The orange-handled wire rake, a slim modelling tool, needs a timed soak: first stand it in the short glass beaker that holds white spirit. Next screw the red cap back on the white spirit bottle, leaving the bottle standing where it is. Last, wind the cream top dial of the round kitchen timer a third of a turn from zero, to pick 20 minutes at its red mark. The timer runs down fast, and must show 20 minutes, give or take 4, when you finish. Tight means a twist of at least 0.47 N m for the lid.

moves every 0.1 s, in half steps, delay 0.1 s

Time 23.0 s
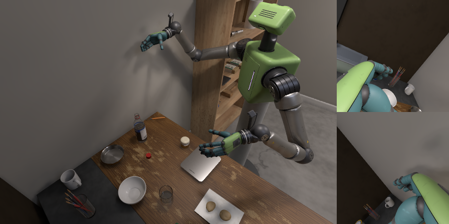C542 R473603502482534408402496518096t515488623i521606624m504606625r487607622l472604602e548654578 L535655375415528544549514586096t515512623i521394624m504394625r487393622l472396602e656698380

hold
Lm500502500
Li498500500m500519499r500511501l500502501
Li496500500m500544485r500542494l502524507
Li495500500m502554462r502563467l506554496
Lm502539457r503549448l507560468
Li498500500m502516471r502521458l504536455
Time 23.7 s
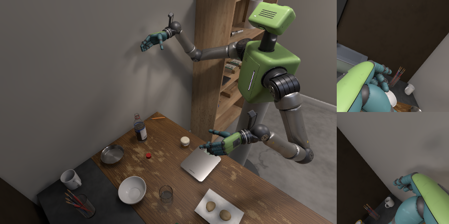C542 R473603502482534408402496518096t515488623i521606624m504606625r487607622l472604602e548654578 L535655375415528544549514586075t515512623i517395624m505449598r489451601l476440605e656698380

Ll501510466
Lm500501494l500499487
Li500501500m500500495r500499495l501499494
L492508516493506501500t500494501i500506501r500499496
L481522542481514502500t500489501i500511501
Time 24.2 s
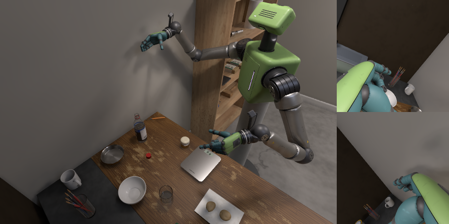C542 R473603502482534408402496518096t515488623i521606624m504606625r487607622l472604602e548654578 L535656376415529544549515586070t515512623i515396624m506457575r490460567l479461561e656698380

L472536562472520504500t500488501i500514498
L466542573464522506500t500489499i500514492
L465544581462526507500t500489493i500513484
L462544586460528506500t500487485i501511486
L460548592457528507500t500490485i501510492
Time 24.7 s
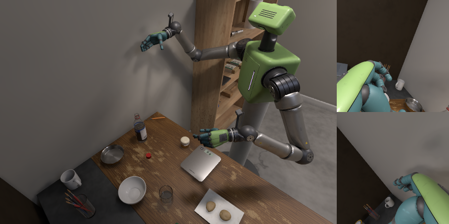C542 R473603502482534408402496518096t515488623i521606624m504606625r487607622l472604602e548654578 L527666395423539550564541566038t515492620i516420612m506457574r490460566l479461560e655697379

L458548591457528507500t500492489i501510497
L458548591458530505500t501489495i500506499
L461548590458530505500t501492498i500505500
L460548592457528507500t501497499i500502500
L459548589460528506500
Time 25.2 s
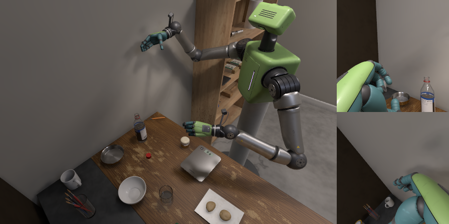C542 R473603502482534408402496518096t515488623i521606624m504606625r487607622l472604602e548654578 L516680420434555550573564525017t516476606i517431608m506457574r490460566l479461560e643695372

L459546589460528506500t500500501
L461546590458528505500t500501500
L460548592457530507500t500497499i501504499m500500499r500500499l500500499
L458548591458530505500t500497500i500501500m500500501r500499500l500499500
L460546592458528505500t500497500i500502500m501500500r500500499l500500499
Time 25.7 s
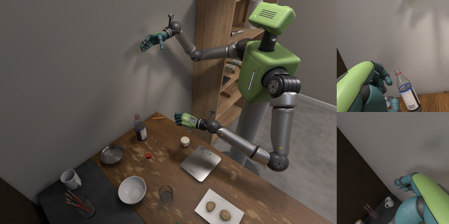C542 R473603502482534408402496518096t515488623i521606624m504606625r487607622l472604602e548654578 L506694445442570542569570479015t517476606i518434607m506457574r490460566l479461559e620693368

L458546595458528505500i499499501m500500501r500500501l500500501e390474515
L458548595458528505500i500499500
L459548593460528506500
L461546594460530506500
L461544594458528505500r500500499
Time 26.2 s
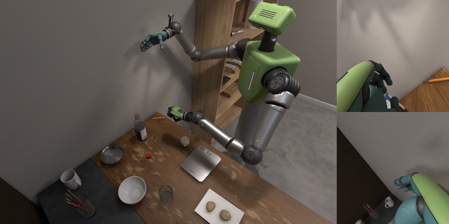C542 R473603502482534408402496518096t515488623i521606624m504606625r487607622l472604602e548654578 L496708470447580527553556437013t517473606i517433607m506457575r490460567l479461560e591687374

L461546594458528505500
L464548598460528506500
L463548600460528506500
L465548596460528506500
L463550595458528505500
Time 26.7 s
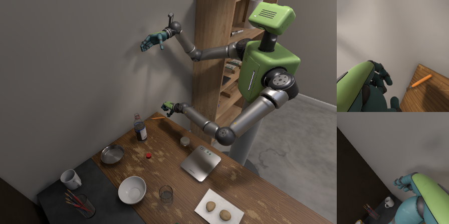C542 R473603502482534408402496518096t515488623i521606624m504606625r487607622l472604602e548654578 L485721495446584508529527408013t517473606i517433607m506457575r490460566l479461560e563676394

L466552592461528504500
L469558572470522504500
L473572540480512504500
L480574515490506502500e514528570
L488562503e523540546
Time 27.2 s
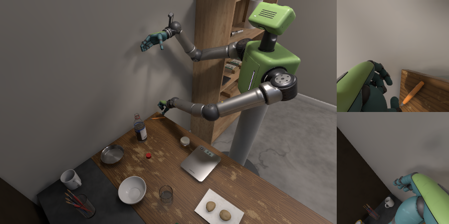C542 R473603502482534408402496518096t515488623i521606624m504606625r487607622l472604602e548654578 L476738513443582494510500401014t517473606i517433607m506457575r490460566l479461560e550664427

L495544497e519530526
hold
hold
L498502499
L498514499e509514509
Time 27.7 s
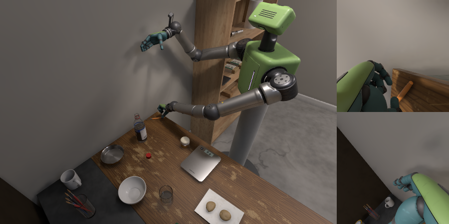C542 R473603502482534408402496518096t515488623i521606624m504606625r487607622l472604602e548654578 L475745513443582494510500400014t517473606i517433607m506457575r490460566l479461560e554670434

L501526498e517524516
L503530499
L500524500
L500514500
L500504500
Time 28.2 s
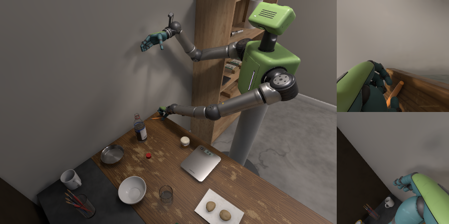C542 R473603502482534408402496518096t515488623i521606624m504606625r487607622l472604602e548654578 L475751513443582494510500400014t517473606i517433607m506457575r490460566l479461560e557674437

hold
hold
L500502500
L500508500
L500512500
L500512500
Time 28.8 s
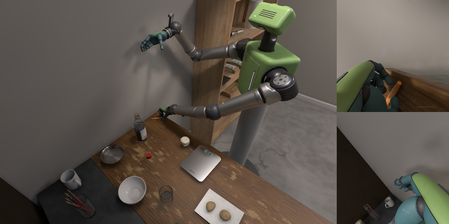C542 R473603502482534408402496518096t515488623i521606624m504606625r487607622l472604602e548654578 L475752513443582494510500400014t517473606i517433607m506457575r490460566l479461560e557674439

L500512500
L500512500
L500500500
Lt501501501i500499501
Li500499501
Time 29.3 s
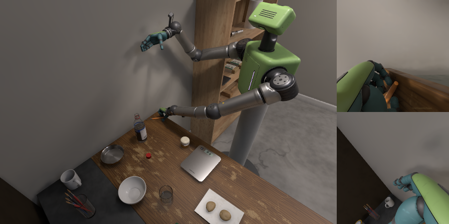C542 R473603502482534408402496518096t515488623i521606624m504606625r487607622l472604602e548654578 L475754513443582494510500400013t517473606i517433607m506457575r490460566l479461560e558675441

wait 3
Lt501500500
Lt500495500i500504500
L500502500
Li500505500
Li501505500
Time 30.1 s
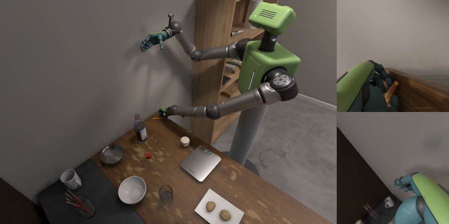C542 R473603502482534408402496518096t515488623i521606624m504606625r487607622l472604602e548654578 L475754513443582494510500400009t517470606i518435607m506457575r490460566l479461560e558675440

Lt501499500
Lt501498500i501505500
Lt500497500i500504500
Lt500497500i500504500
Lt500497500i500504500
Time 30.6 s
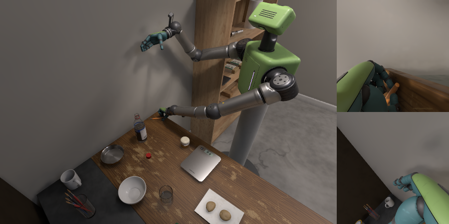C542 R473603502482534408402496518096t515488623i521606624m504606625r487607622l472604602e548654578 L475754513443582494510500400003t517467606i518441607m506457575r490460566l479461560e558675441

Lt500500499i500501499m500500499l500500499
Lt501498498i501503498m500500498r500500498l500500498
Lt501495497i501505497m500500497r500500497l501500497
Lm500500497r500500497
Lt501494498i501506498m500500497r500500497l501499497
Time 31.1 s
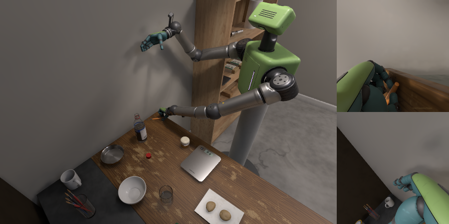C542 R473603502482534408402496518096t515488623i521606624m504606625r487607622l472604602e548654578 L475754513443582494510500400001t518466605i519442607m506457572r490460564l479461558e558675441

Lm500500497r500500497
Li501507498m500500497r500500497l500500498
Li501507497m500500497r500500497l500500498
L501494498m500500497l500500498
L501480498
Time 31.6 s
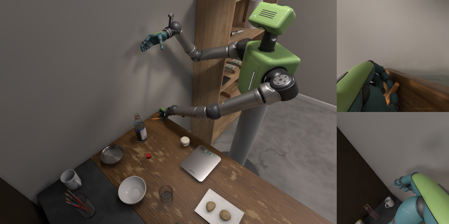C542 R473603502482534408402496518096t515488623i521606624m504606625r487607622l472604602e548654578 L475753513443582494510500400001t518466606i518443607m506457567r490460559l479460554e558675440

L498458499i501506497m500500497r500499498l500499498
L499440497t500497499i501504499m500499498
L501434478508492497500t500498499i501503499r500498499
L505436445518484495500m500499501l500500501
L505446417525478494500t500497499i500503498r499499501
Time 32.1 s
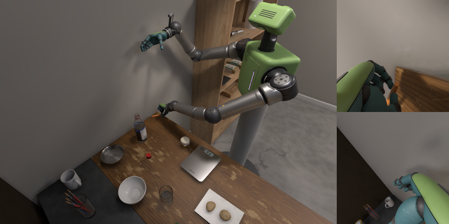C542 R473603502482534408402496518096t515488623i521606624m504606625r487607622l472604602e548654578 L475740509444583495514504401001t518466606i519443608m506456564r490459557l478459552e554672429

L508458402528472493500i500504497
L509468394530470492500t500496498i501505497m500500499r500499499l501500499
L508470391532470493500t500495498
L510470392530470492500t500494497i501506497m500500498l500499499
L511472395530470492500t500493497i501507496l500499499
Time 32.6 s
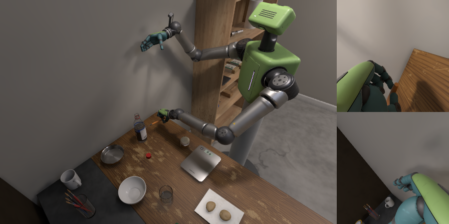C542 R473603502482534408402496518096t515488623i521606624m504606625r487607622l472604602e548654578 L478730483450586505539528412002t518466606i519443608m506455564r490457557l479459552e564679398

L509472394530470492500
L510472392530470492500
L512470393529470494500
L513472396529472494500
L510472397530472492500
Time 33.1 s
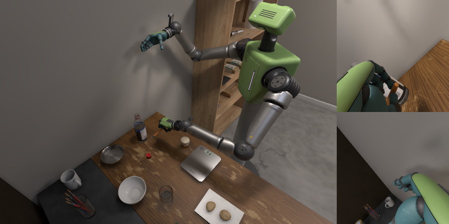C542 R473603502482534408402496518096t515488623i521606624m504606625r487607622l472604602e548654578 L481722454454587516564545438002t517466606i518443608m506455563r490457556l478458551e582684378

L509470394532470493500t500494498i501506497r499499499
L511472399529472494500t500495498
L512472398530472492500t500494498
L511470395530470492500t500495498
L512472398529470494500t500497499i501504498r500501500
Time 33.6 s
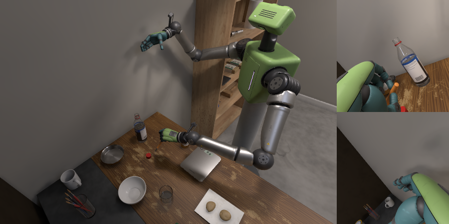C542 R473603502482534408402496518096t515488623i521606624m504606625r487607622l472604602e548654578 L484714426454584529580553472001t517466606i518443608m506455563r490457556l478458551e598683365

L511472395530470492500m500500501r500501501l500501501
L512472398530472492500m500500502
L513470396530470492500r500500501
L512472398529470494500r500500501l501500501
L512472398528472493500m500500501r500500501
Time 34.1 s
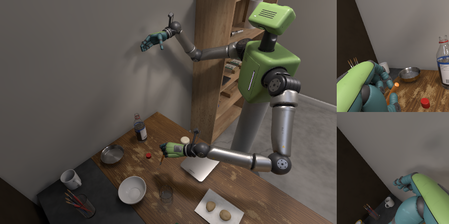C542 R473603502482534408402496518096t515488623i521606624m504606625r487607622l472604602e548654578 L487705398451578539586549511002t517466606i519443608m506455565r490458557l478459552e612680357

L511472399528472491500l501500501
L510474406528474493500r500500501
L511478419525476494500
L508480431520480496500
L506482439518482495500
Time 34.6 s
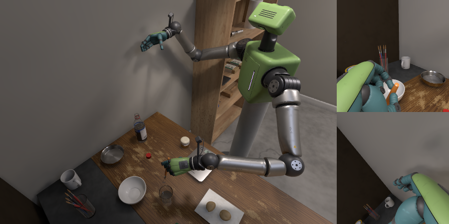C542 R473603502482534408402496518096t515488623i521606624m504606625r487607622l472604602e548654578 L490698373445570546583536543002t517466606i519443608m506455565r490458558l478459553e620675352

L504490458512488497500e509486491
L502496481
hold
hold
L504520502492500503500
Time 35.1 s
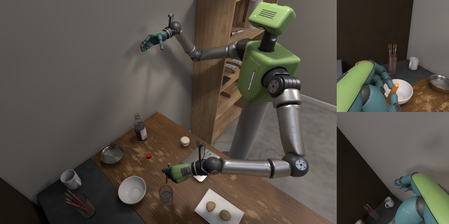C542 R473603502482534408402496518096t515488623i521606624m504606625r487607622l472604602e548654578 L490696366443568547580531551002t517466606i519443608m506455565r490458559l478459553e622672350

L504540502486500507500
L499558497489500506500
L496566489
L494568489
L495568487
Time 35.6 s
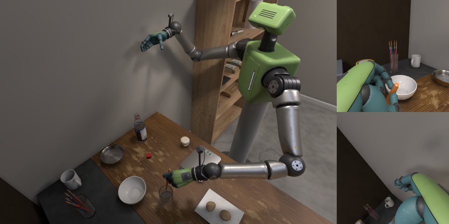C542 R473603502482534408402496518096t515488623i521606624m504606625r487607622l472604602e548654578 L490710365441569542579538549002t517466606i519443608m506455565r490458559l478459553e623677353

L496558489
L495548491500498500500
L496536494
L498528495t500498499i500503498
L498512495t500499500i500501500
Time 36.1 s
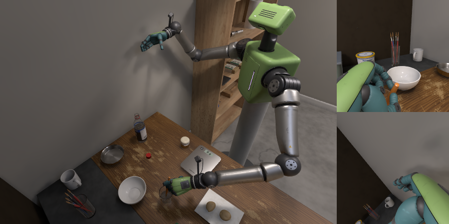C542 R473603502482534408402496518096t515488623i521606624m504606625r487607622l472604602e548654578 L489723363441569542578537549002t517466606i519443608m506455565r490458559l478459553e618677353

Lt500501500i500499500
Lt500501500i500499500
Lt500502500i500498500
Lt500503500i500497500
Lt500506500i499493500m500500501r500500501l500500501
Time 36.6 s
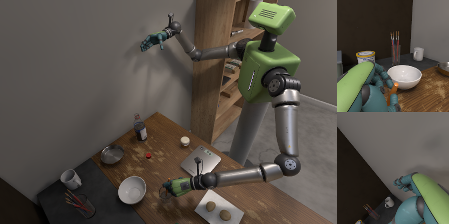C542 R473603502482534408402496518096t515488623i521606624m504606625r487607622l472604602e548654578 L489724362441569542578538549006t517469607i518440608m506455565r490458559l478459553e617676353

Lt500508500i499490499m500501505r500502503l500501503
Lt500505500m500500506r500502504l500501504
Lm500500505r500502504l500500503
Lm500500504r500501503l500500502
Lr500500502
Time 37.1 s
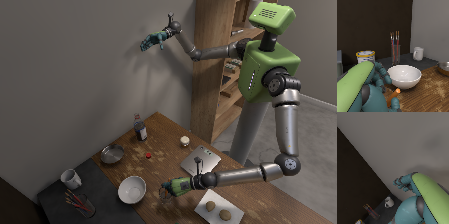C542 R473603502482534408402496518096t515488623i521606624m504606625r487607622l472604602e548654578 L489724362441569542578538549017t517476607i517430607m506456572r490460563l478460557e617676353

Lr500500502l500500501
Ll501500501
hold
L502498501t499503500i499497500
L505482498t499505500i499495500l500501501
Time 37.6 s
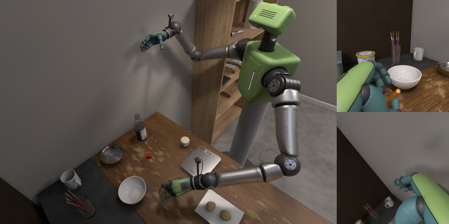C542 R473603502482534408402496518096t515488623i521606624m504606625r487607622l472604602e548654578 L489724362441569542578538549017t517476607i517430607m506456574r490460566l479460559e617676353

L509462495
L510448492
L512444492
L512444492
L511452494
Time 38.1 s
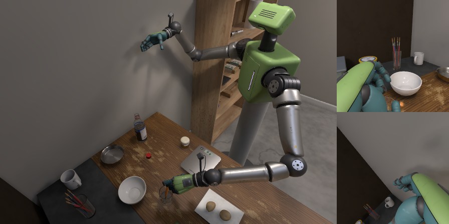C542 R473603502482534408402496518096t515488623i521606624m504606625r487607622l472604602e548654578 L492712360441569541578537550025t516480607i516425607m506456574r490460566l478461559e622674351

L506472496
hold
L500500500
hold
hold
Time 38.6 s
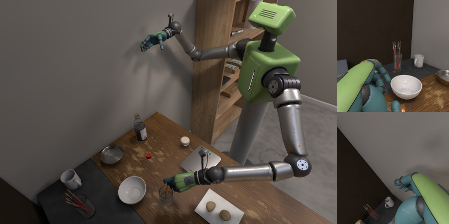C542 R473603502482534408402496518096t515488623i521606624m504606625r487607622l472604602e548654578 L493707360441569541578537550025t516480607i516425607m506456574r490460566l478461559e624672350

Lt501502504i500497506m500500505
Lt501510513i501487515m499496523
Lt502520516i503477516m498472543
Lt498527511i504478509m499449542
Lt500520504i506485502m500446525
Lt498510500m502468506
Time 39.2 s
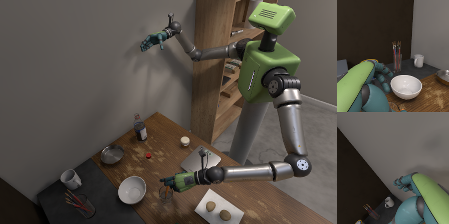C542 R473603502482534408402496518096t515488623i521606624m504606625r487607622l472604602e548654578 L493707360441569541578537550071t517501624i519401625m504430619r490460566l478461559e624672350

Lt499504499i503498499m502484500
hold
hold
R495532496497502501500 L487510529503492497500t499497501i501500500m500503500
R493564490496506500500 L473520558510482493500t500492502i500506500m500509500
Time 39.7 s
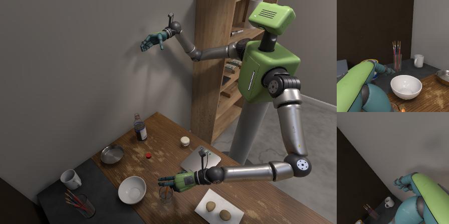C542 R473603502482534408402496518096t515488623i521606624m504606625r487607622l472604602e548654578 L493707360441569541578537550096t515513623i523399626m507393625r490460566l478461559e624672350

R490588489493508501500 L463530575511474490500t500489501i500509500m500512500
R489600486492510503500 L459532585513468491500t500488500i500508499m500512500
R487608485493510501500 L455534594513466491500t500490500i500508499m500512500
R487610485493510501500 L452532599514466489500t500489500i500510500m500512500e432568658
R488610483492510503500 L449532600514466489500t500496500i500501500m500501500r500499500e431542649
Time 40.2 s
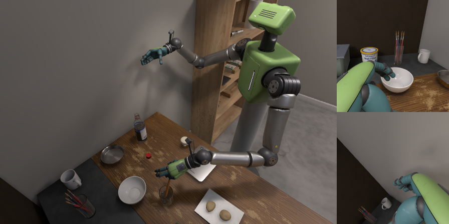C542 R470627498474529408403496526096t515488623i521606624m504606625r487607622l472604602e556671577 L482714380437570535567525570072t515497624i523410626m506410625r490460566l478461559e613703384

R486612483490510502500 L450534603514466489500t500492500i500502500m500502500r500499499l501500499e434518624
R485612484491510500500 L450532603514466489500t500498500i500503500m500503500r500500501l501500500e437500590
R488610483493510501500 L450530598512468488500i500501500m500503500r500500501e433486564
R488612483492510503500 L449534600512468488500t500493499i500504499m500505499r500500499l500500499e428476551
R487610485492510503500 L451538592513468491500t500499500i501500500m500501500r500499500l500500501e428468537
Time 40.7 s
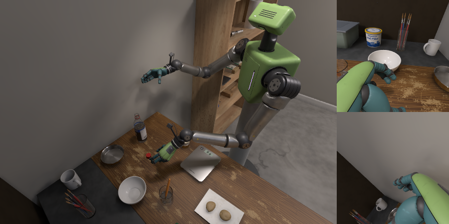C542 R466657494465521409406497535096t515488623i521606624m504606625r487607622l472604602e569689570 L469722407435572524543508590058t515490625i523416626m506417626r490460566l479461559e595707414

R485612484491510500500 L460552567510478493500t500495500i500504500m500503500r500500499l500500499e438466511
R485612484491512500500 L469568539504488495500t500503500i500500501m500499500r500500501l500500501e453470492
R488610483493512501500 L481568513503494499500i500499500e470480493
R488612483493510501500 L488554503i500499500
R487610485492510503500 L495532502
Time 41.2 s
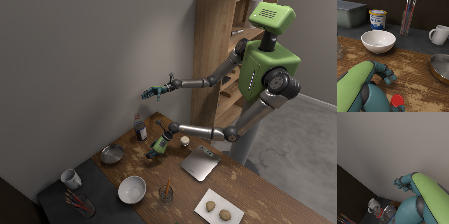C542 R462687490456514411410498544096t515488623i521606624m504606625r487607622l472604602e580702557 L459737423435574517526500596054t515488624i524418626m506419625r490460566l479461560e580699418

R484610482492510503500
R480592471493510501500
R475572460
R471544453498504499500
R473526459
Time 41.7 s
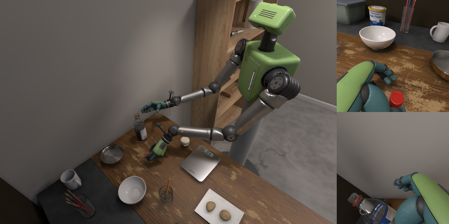C542 R457713483449507414414500551096t515488623i521606624m504606625r487607622l472604602e580705542 L458741423435574518527500596056t515489624i524418626m506418625r490460566l479461560e579699419

R485508475
R497502492
R500500500
hold
hold
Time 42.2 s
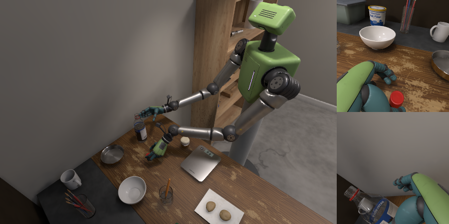C542 R453716477449507415414500552096t515488623i521606624m504606625r487607622l472604602e577703535 L458741423435574518527500596056t515489624i524418626m506418625r490460566l479461560e579699419

hold
R491512491 L491508500t500495500i500505500m500505500
R481524480t500502501i500498501m500497500r500497500l500498501 L483516503
R473532468t500505501i500495501m500495500r500495500l500497502 L488526503t500497500i500501500m500501500
R469534462t500504501m500495500r500495500 L497532501t500489499i500504499m500504499r500500498l500500498
R469528457t500505501m500499500l500498501 L502530501t500498500i500502500m500501500r500500499l500500499
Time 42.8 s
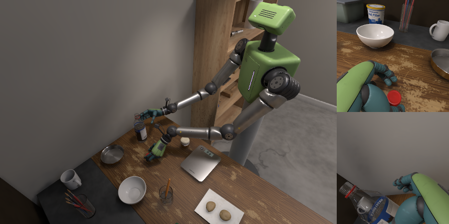C542 R450721473449507414414500552096t515491624i521603625m504603625r488603622l472603603e571699531 L456744423435574518527500596048t515485624i524422626m506422625r490460566l479461560e577697420

R471518458t500501500m500499500 L500524500t500493499i500505499m500505499r500500498l500500499
R479510464m500499500 L500512500t500504500i500499500m500499500r500500501l500500501
R482508472 L502508501m500498501
Lm499497502
R496502498
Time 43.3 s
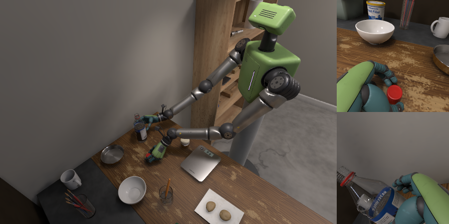C542 R443725463449507414414500551092t515493624i521601625m504601625r488601622l472600604e557684518 L456749423435574518527500596042t515481624i524424625m507424624r490460566l478461559e576696421

Lm499497502
Rt500504500i500497500m500497500r500497500l500502499 L500508500501500498500t500497500i500502500m499501501
Rt500506500i500495500m500495500r500495500l501500500 Lt500495500i500505500m500503501
Rt500506500i500495500m500495500r500495500l500499500 Lm500504501
Rt500506500i500495500m500495500r500495500l500499501 Lt500497501i500504501
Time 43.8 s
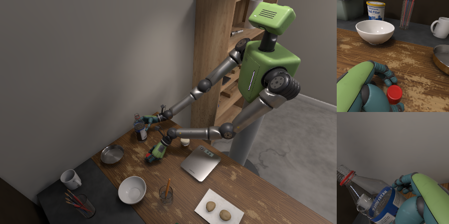C542 R443726462449507414414500551085t515497624i521597625m504598625r488598622l472602604e556683517 L456748423435574517527501596040t515481624i524425625m507425624r490460566l478461560e576696421

Rt500506500i500495500m500495500r500495500l500501500 L502508501t500497500i500504500m499504500
Rt500506500i500495500m500495500r500495500l500501500 Lt500497500i500505500m499505500
Rt500501500i500495500m500495500r500495500l500498501 Lt500496500i500506500
Ri500495500m500495500r500495500l500496502 Lt499500500i500503500
Ri500495500m500495500r500495500 Lt500501500i500500499m499505500
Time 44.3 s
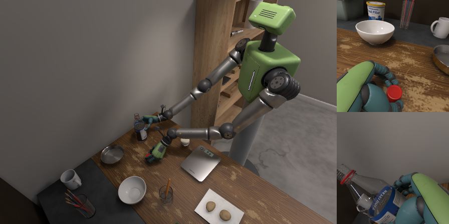C542 R443726462449507414414500551072t516503624i521589625m504590625r488590622l472600604e556683517 L456748423435574517527501596032t515477624i524432626m507427625r490460566l478461560e576696421

Ri500499500m500495500r500495500
Rt500506500i500498500m500499500r500495500l500496502 Lm499505500
Rt500517500i500493500m500498499r500497500l500492503 Li500499500m499505500
Rt501527499i500487500m500495500l500488503 Lm499505500
R498500499t501529498i500487499m500494499r500497500 Lm499506500
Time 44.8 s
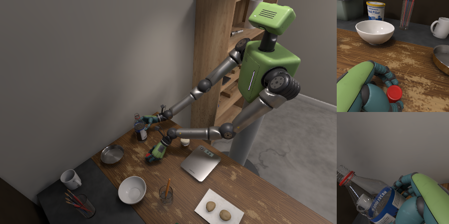C542 R443726463449507415414500552068t516503624i521586625m504586625r488585622l472593608e556683517 L456748423435574517527501596032t515478624i524432625m507429625r490460566l478461560e576696421

Rt501528497i500485499m500492499r500496500l500494500
Rt500527497i499484499m500491499 Lt500494499i500501500m499503499
Rm500492499r500496500 Lt501484497i499506499m499507497r500500498l501500498
Rr500495500 Lt502476493i498510497m499511495r500500497
R500500500 Lt502476493i498511497m499514495r500500497l501500497
